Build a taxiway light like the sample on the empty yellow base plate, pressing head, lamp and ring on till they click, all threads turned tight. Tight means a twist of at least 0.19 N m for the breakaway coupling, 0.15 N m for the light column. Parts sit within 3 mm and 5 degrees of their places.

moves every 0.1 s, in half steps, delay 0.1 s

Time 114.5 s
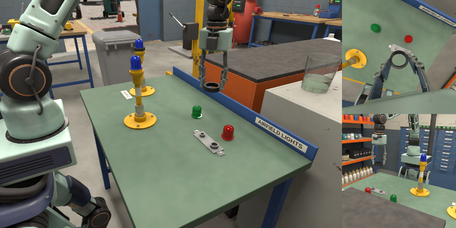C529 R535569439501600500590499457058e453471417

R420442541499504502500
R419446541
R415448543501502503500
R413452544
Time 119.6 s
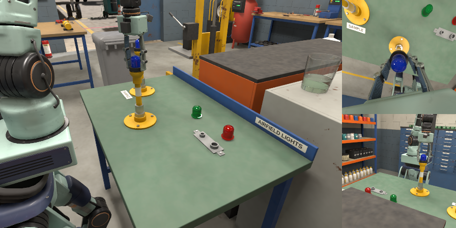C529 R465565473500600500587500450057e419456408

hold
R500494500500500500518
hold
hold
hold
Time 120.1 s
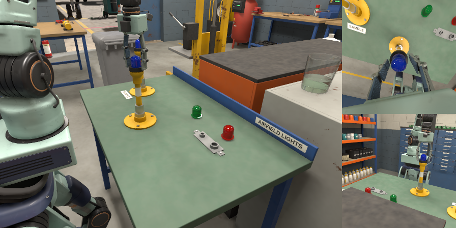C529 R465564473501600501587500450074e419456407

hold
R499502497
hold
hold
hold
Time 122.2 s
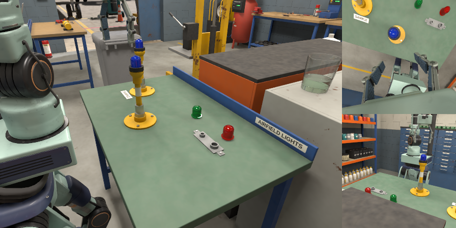C529 R454535455500600500587500450100e415451377

hold
hold
hold
hold
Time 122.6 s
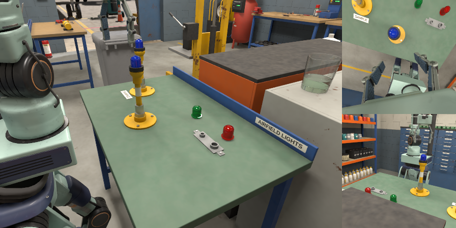C529 R454535455500600500587500450100e415451377

hold
hold
hold
hold
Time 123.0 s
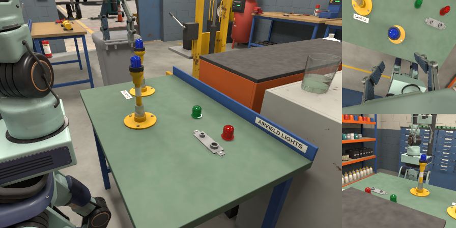C529 R455535455500600500587500450100e415451377

done
